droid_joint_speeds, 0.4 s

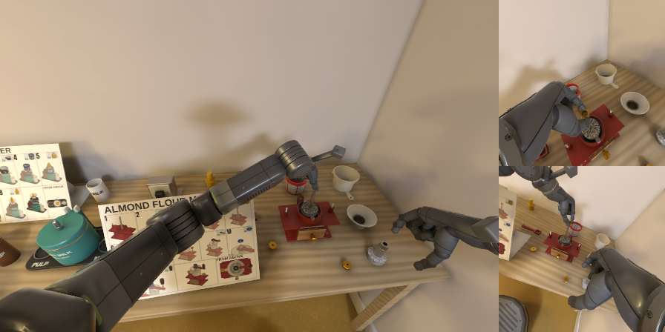R joints 62 81 -60 128 79 -56 38, 388 -253 283, -7 25 -97, 96 26 0, 45, tips 15 6 124, 15 87 125, 6 44 74, -9 40 66, -21 39 59. L joints 59 6 -54 78 28 -72 68, 595 -73 228, 5 -41 -91, -99 -10 -1, 7, tips 16 -30 124, 16 -60 126, 7 -45 63, -10 -43 56, -22 -42 51. Torso joints 348. Base. Camera 80 17 692, 75 19 -63, 24 -97 0

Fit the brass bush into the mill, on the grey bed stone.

[0.00, 0.00, 0.00, 0.00, 0.00, 0.00, 0.00, 0.54, 0.000, 0.000, 0.000, 0.000, 0.000, 0.000, 0.000, 0.000, 0.000, 0.000, 0.000, 0.000, 0.000, 0.000, 0.000, -0.08, 0.00, -0.02, -0.06, -0.05, 0.11, -0.01, 1.00, 0.000, 0.000, 0.000, 0.000, 0.000, 0.000, 0.000, 0.000, 0.000, 0.000, 0.000, 0.000, 0.000, 0.000, 0.000, 0.000, 0.000, 0.000, 0.000]
